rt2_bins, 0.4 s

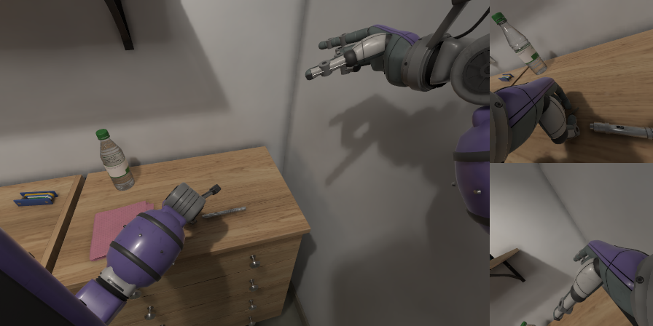R 548 145 467, -11 94 -34, 98 15 11, 72, tips 15 -12 123, 16 105 124, 6 44 75, -10 40 66. L 429 419 -4, 15 -4 -99, -24 -97 0, 6, tips 17 -31 106, 18 -62 108, 6 -43 74, -10 -40 66. Camera 131 43 586, 66 39 -64, 51 -86 0

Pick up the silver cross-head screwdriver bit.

0 128 128 128 128 128 128 64 128 128 128 128 128 128 128 128 128 128 128 128 128 129 128 128 128 128 255 128 126 128 129 133 128 128 128 128 128 128 128
